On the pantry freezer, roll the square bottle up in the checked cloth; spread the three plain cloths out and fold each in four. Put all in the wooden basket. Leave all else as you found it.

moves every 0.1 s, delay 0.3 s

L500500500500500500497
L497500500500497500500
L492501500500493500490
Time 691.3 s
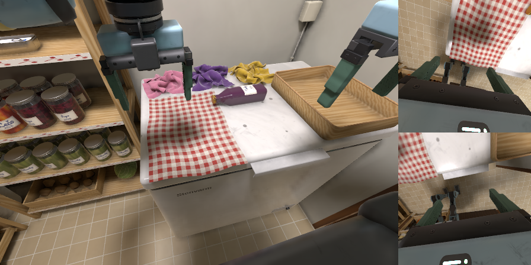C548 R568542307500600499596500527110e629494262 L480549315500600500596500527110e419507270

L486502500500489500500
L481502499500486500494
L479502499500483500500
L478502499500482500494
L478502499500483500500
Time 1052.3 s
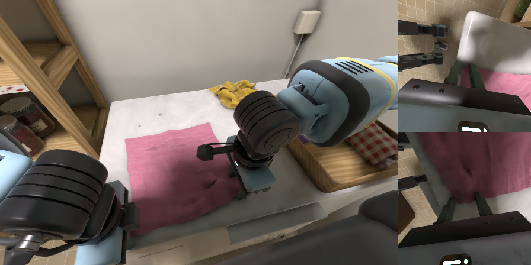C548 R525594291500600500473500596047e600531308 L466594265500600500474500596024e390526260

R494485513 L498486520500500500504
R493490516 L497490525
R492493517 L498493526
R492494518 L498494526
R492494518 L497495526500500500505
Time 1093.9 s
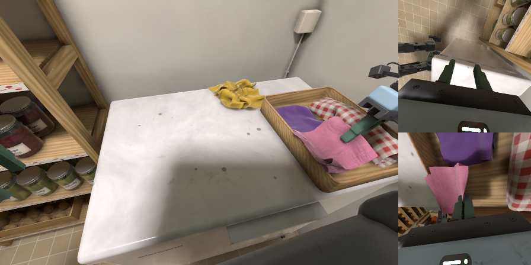C548 R592578314471595493593530522003e647540253 L419566280499600500473500596044e368523225

hold
hold
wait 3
R502502501
R505505502
R508508502
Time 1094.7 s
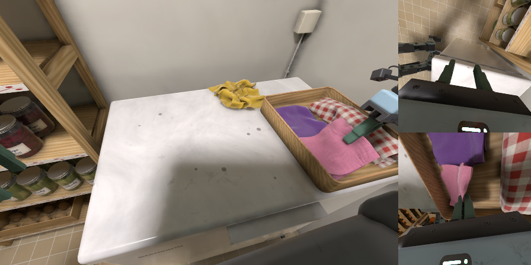C548 R595580315472596493593529523003e648541251 L419566280499600500473500596044e368523225

R509509503500500499500
R509510503
R508511503500500498500
R508512502500500498500
R507512502500500498500
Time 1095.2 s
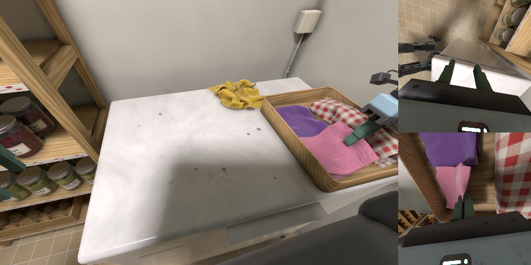C548 R598583316472596493593529523003e648541251 L419566280499600500473500596044e368523225

R506511501501500498500
R504510501
R503508501500500499500
R502506501500500499500
hold
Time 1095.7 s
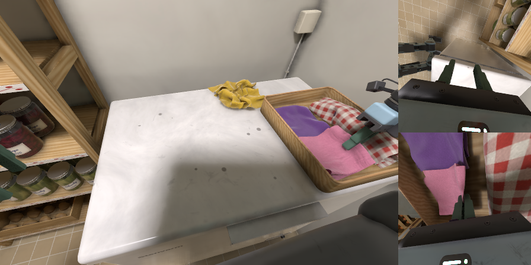C548 R602590317475597494594526523003e648541250 L419566280499600500473500596044e368523225

R500501500
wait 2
R503498500500500499516
R505496501
hold
R501498500501500500504
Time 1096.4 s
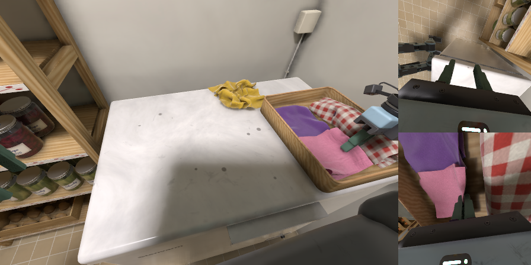C548 R603592317476597494594525523003e648541250 L419566280499600500473500596044e368523225

R504494501501500499500
R507489502500500498500
R506486502500499497500
R504485501501499497503
R502485501501499497500
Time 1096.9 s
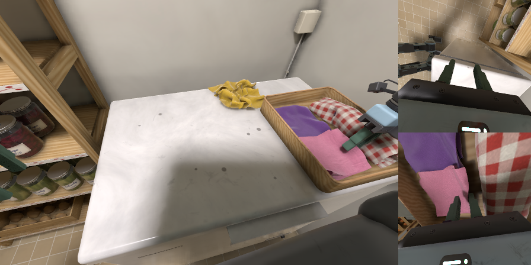C548 R605590318477597495594523523020e648541249 L419566280499600500473500596044e368523225

R501485501501499497500
R500484501500499497500
R499485501500499497503
R498485501501499498500
R497486500501499498500
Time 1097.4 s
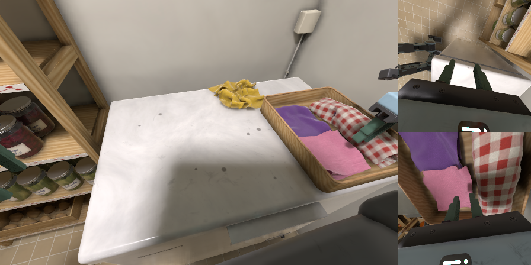C548 R607581319483598496595518525023e648540251 L419566280499600500473500596044e368523225

R498491500
hold
hold
hold
R494496504500503499500
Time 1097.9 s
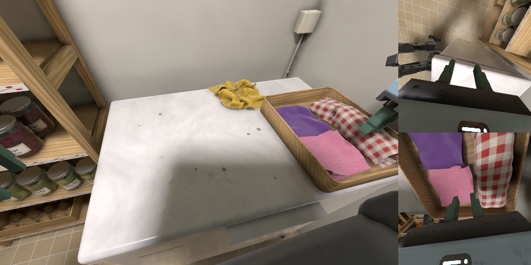C548 R606574319487599497595513527026e647540254 L419566280499600500473500596044e368523225

R487491509500506499504
R480488514500509498500
R475488517500511497506
R472489519500511497500
R471491519500511497500e486491531 Le500500499
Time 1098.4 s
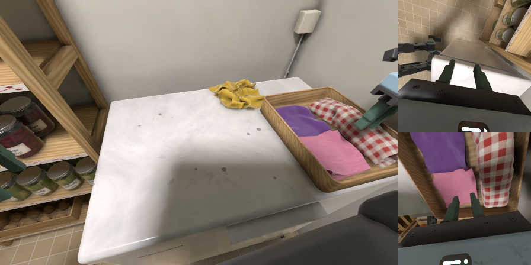C548 R603572321488599497597512523026e646539257 L419566280499600500473500596044e368523225

R470494519500511498500
R470496519500511498505
R470500518500511498500
R470500518500513498500
R469500518500513499500
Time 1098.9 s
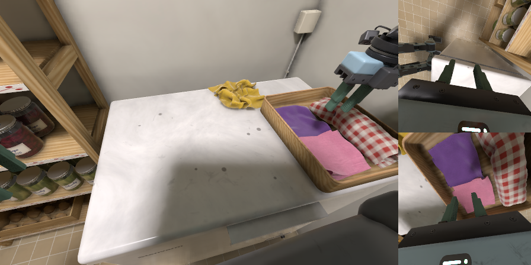C548 R586566332493600499600507500037e639535273 L419566280499600500473500596044e368523225

R469501518500512499503
R469502517499512499500
R469503517499511499500
R469503518500511499500
R469502518500512499504
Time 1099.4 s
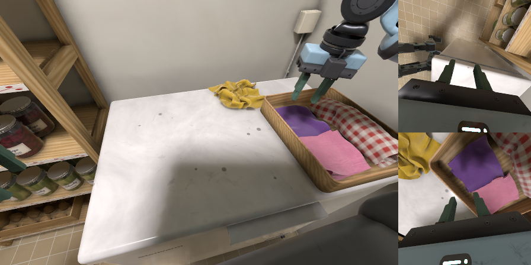C548 R570567341497600500597503476040e628532289 L419566280499600500473500596044e368523225

R470503517500512499500e473493519
R470504518500512499500
R470503519500513500500
R471505520500512500500
R472507520500511500500
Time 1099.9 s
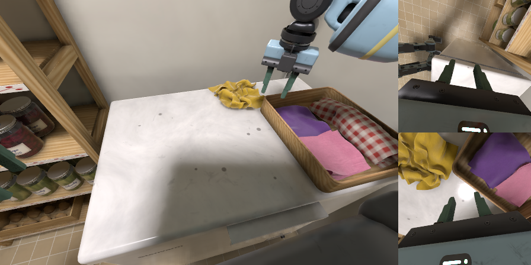C548 R552568351500600500589500455044e613530301 L419566280499600500473500596044e368523225

R472510520500511500500
R473512520500511500500
R475514520500510500500
R478515518500510500500
R481515516501509500500
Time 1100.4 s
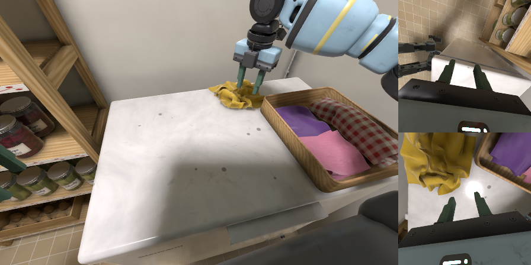C548 R538572361500600499578500437044e595530310 L419566280499600500473500596044e368523225

R486512513501507500500
R491509509500505500500
R496505505500503500500
hold
R500500500
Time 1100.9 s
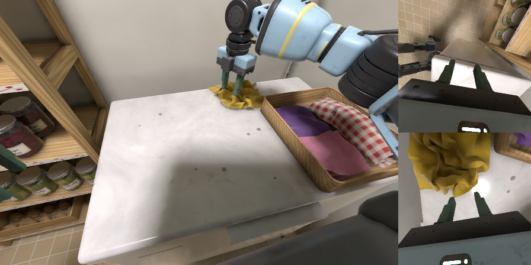C548 R526579370500600499565500424044e580533314 L419566280499600500473500596044e368523225

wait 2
R500504500
R500508500501498500500e502499500
R500513500501497500500
R500516499500496500500
R500519499500496500500
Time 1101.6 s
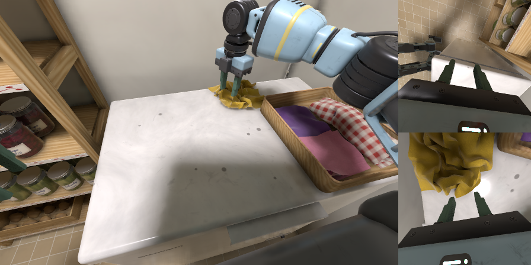C548 R525581371500600500564500423044e578534315 L419566280499600500473500596044e368523225

R500518500501497500500
R500516501
R500514500
R500511500
R501508500
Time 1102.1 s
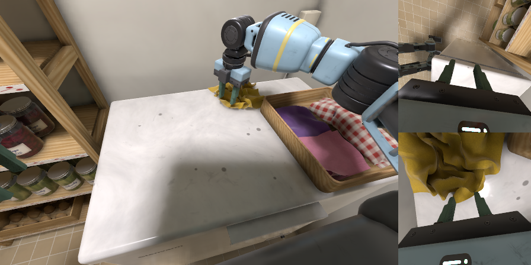C548 R525590371500600501569501427044e579537315 L419567280499600500473500596044e368523225

hold
R500501500
hold
hold
R500501500499500500500
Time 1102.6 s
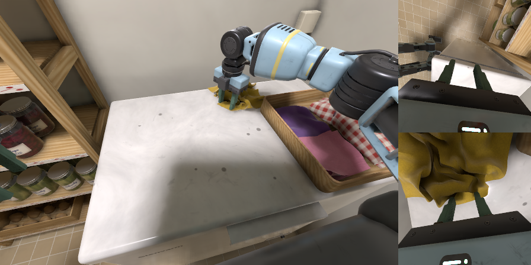C548 R525595371500600501569501427044e580540315 L419567280499600500473500596044e368523225

R500502500
R500503500
R500503500
R500503500
R500504500
hold
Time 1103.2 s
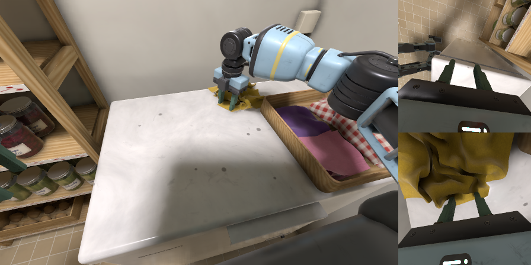C548 R525596371500600500569500428044e579541315 L419567280499600500473500596044e368523225

R500505500
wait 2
R500505500499500500500
hold
R500504500499500500496
hold
R501505500
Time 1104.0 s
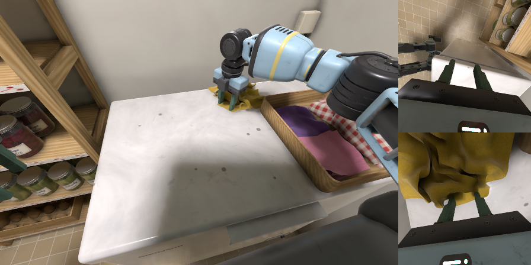C548 R525596371500600500569500427044e579541315 L419567280499600500473500596044e368523225

R501505499
R501505499500500499495
hold
hold
R501505500499500500500
R501505500499500500495
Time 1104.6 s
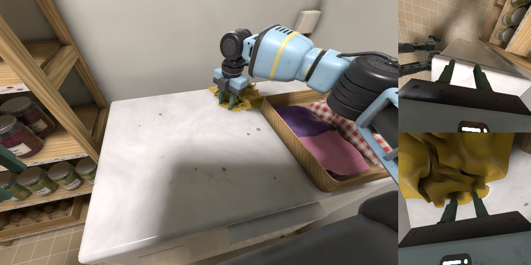C548 R525596371500600500569500427036e579541315 L419567280499600500473500596044e368523225

hold
hold
hold
R500506499499500500496
hold
R501505500
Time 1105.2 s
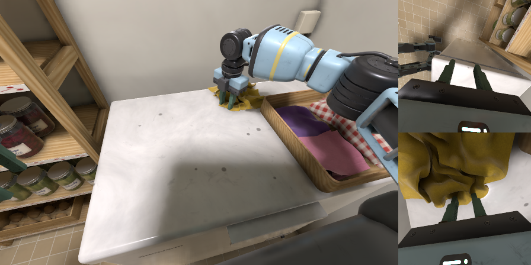C548 R525596371500600500569500427031e579541315 L419567280499600500473500596044e368523225

hold
R501505499500500499495
hold
R500505500499500500500
hold
R501505499499500500495
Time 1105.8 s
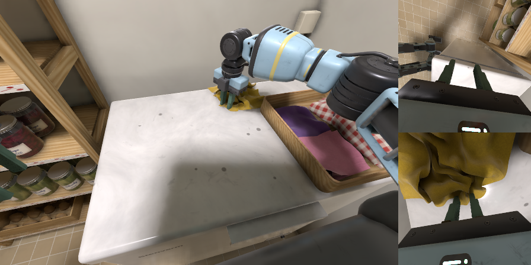C548 R525596371500600500569500428023e579541315 L419567280499600500473500596044e368523225

hold
hold
R501506500
R501506500499500499494
hold
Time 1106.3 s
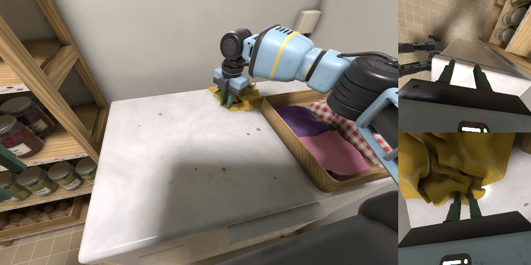C548 R525596371500600500569500428019e579541315 L419567280499600500473500596044e368523225

R500505500
hold
R501505500500500500494
hold
R500506500499500500496
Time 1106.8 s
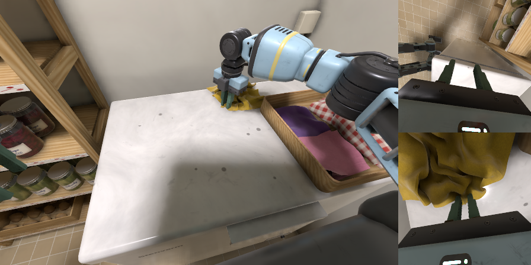C548 R525596371500600500569499428015e578541315 L419567280499600500473500596044e368523225

hold
R500505500500500500497
hold
hold
hold
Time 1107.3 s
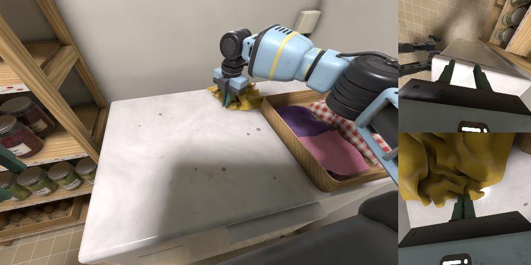C547 R525596371500600500569500428003e579541315 L419567280499600500473500596044e368523225

R501506500
hold
hold
hold
R501505499
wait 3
R498499499499497500500
R495492497499494500500
R488486494499491500500
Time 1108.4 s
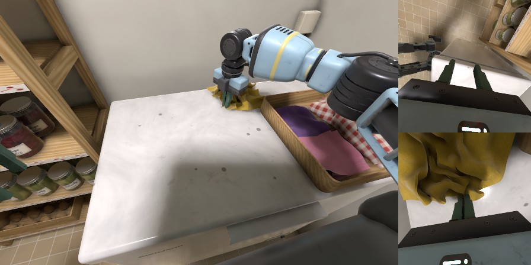C548 R525596371500600500569500428002e579541315 L419567280499600500473500596044e368523225

R481484491500489500500
R481490490500486500500
R484496490500483500500
R484498488500482500500
R482498486500483500500
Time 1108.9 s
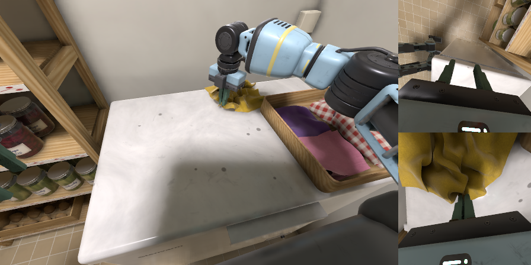C548 R520591368500600499578499437002e576539315 L419567280499600500473500596044e368523225

R479499483500483500500
R479499481500482500500e493497501
R479499481499482500500e493497500
R479499481499483501500e493499500
R480499480500483501500
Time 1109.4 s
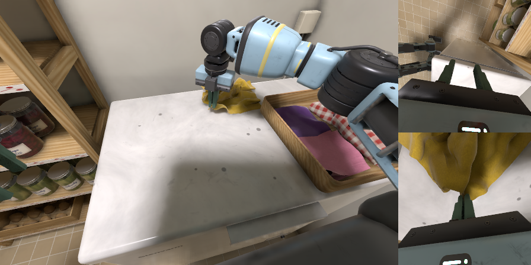C548 R512590362500600499593499462002e573539316 L419567280499600500473500596044e368523225

R483499481500482500500
R483500480500482500500
R483500479500483500500
R483500478500483500500
R483500477500483501500
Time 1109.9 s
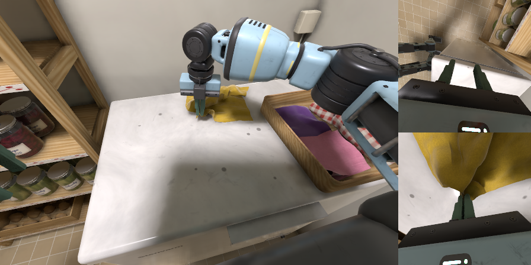C548 R501589351500600499600500495002e569538316 L419566280499600500473500596044e368523225

R485500477500482501500
R488500477499482500500e494498500
R492499477499483500500e497497500
R495499478500483500500e500498500
R500500480500483501500
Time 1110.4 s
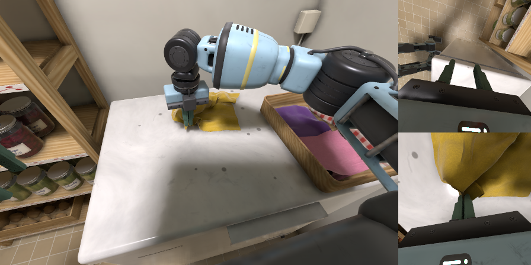C548 R491589338500600499595500532002e566538316 L419566280499600500473500596044e368523225

R503500481500482501500
R505500481500482500500
R506500480500483500500
R506500480500483500500
R506500480500483500500
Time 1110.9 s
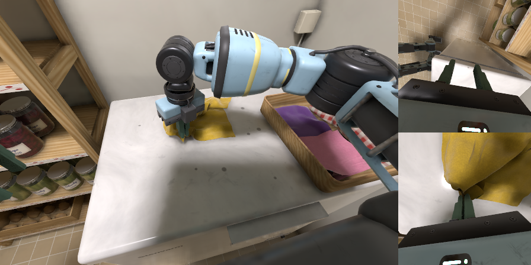C548 R490589326500600499579501562002e567538316 L419566280499600500473500596044e368523225

R507500480500483500500
R507501480500482500500e507498499
R507501480499482500500
R507501481499483500500
R509501480500483500500
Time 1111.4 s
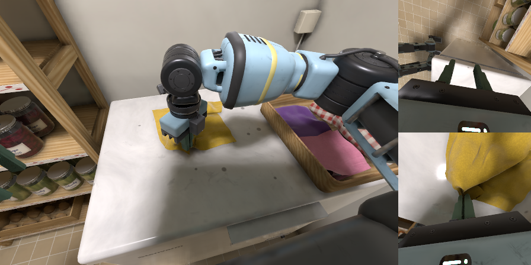C548 R493589315500600499554500584002e571538316 L419566280499600500473500596044e368523225

R511500480500482500500
R516500481500482500500
R520500482500483500500
R523500484500483500500
R525501486500483500500
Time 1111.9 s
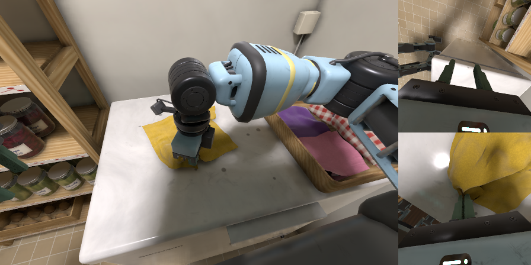C548 R497590305500600499527501596002e575540316 L419567281499600500473500596044e368523225

R525501488500485500500
R523501489500487500500e522498495
R518501492499490500500
R512500495499493500500
R506499498
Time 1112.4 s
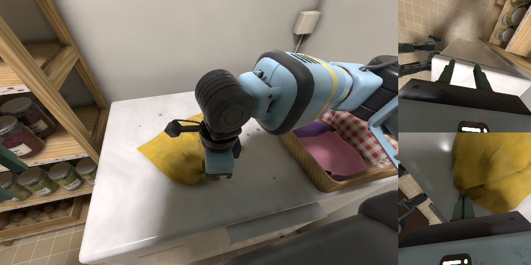C548 R511590296500600499491501600002e586541314 L419567281499600500473500596044e368523225

hold
hold
hold
hold
hold
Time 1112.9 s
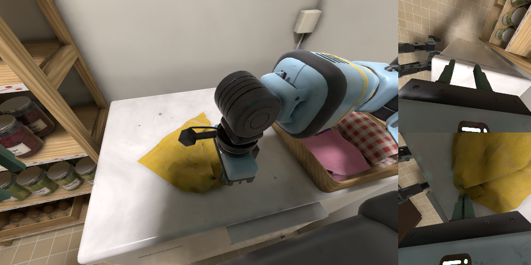C548 R517589293500600498481502598002e592539312 L419566280499600500473500596044e368523225

R500500500501499500500 L506501504500503500500
L513502509500506500500
R500500500500500500500 L520503514500509500500
L524504517500511500500
L526504518500512500500
L527505517500512499500
L527506517500512499500
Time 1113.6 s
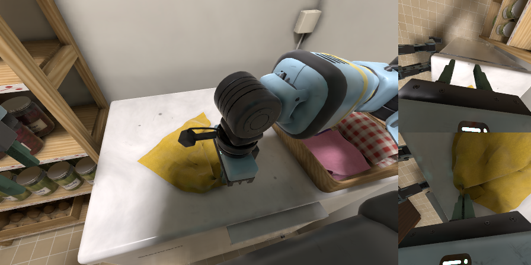C548 R517589293500600499480501598002e592539312 L424567284499600500481500598044e370522231

L526506518500513500500e518498526
L525507518500514500500e518498524
L525508517501515500500
L524509517501516500500
L523510516500515499500
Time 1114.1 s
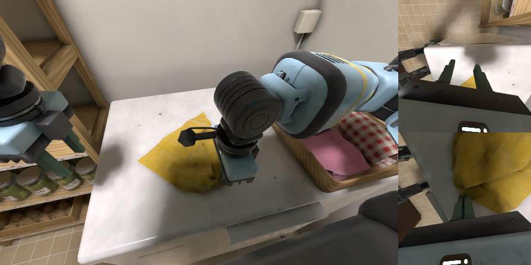C548 R517589293500600499480501598002e592539312 L439570294500600499504501600044e379521246

L522512516500514499500
L522513517500513500500
L522516517500513500500
L521518516500513500500
L518518513501513500500
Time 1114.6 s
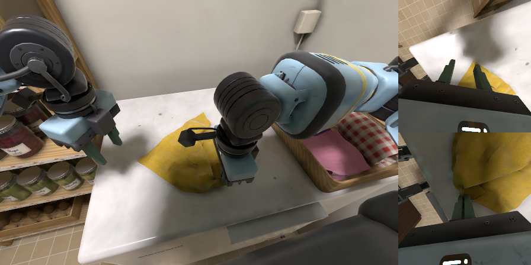C548 R517590293500600499480501598002e592539312 L452575303500600500532500595044e389524258

L514517511501512500500e513506510
L509515508500509500500
L506511505500507500500
L503506502
hold
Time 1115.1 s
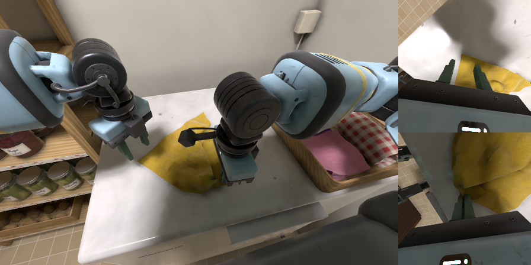C548 R517590293500600499480501598002e592539312 L462585311500600500554500584044e399529267

hold
L502506502500501499500
L504513505
L505516505500501500500
L504515504
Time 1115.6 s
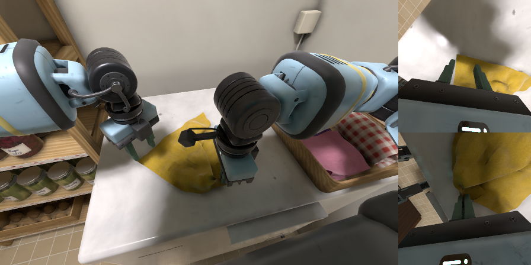C548 R517590293500600499480501598002e592539312 L464588313500600500560500580044e401530269

L502509502
L501503501
hold
hold
hold
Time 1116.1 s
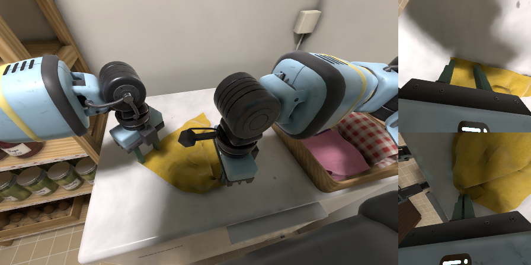C548 R517590293500600499480501598002e592539312 L465595315500600500561500579044e403534270

L500502500
L500503500
L500504500
L500504500
L500504500
L500505500
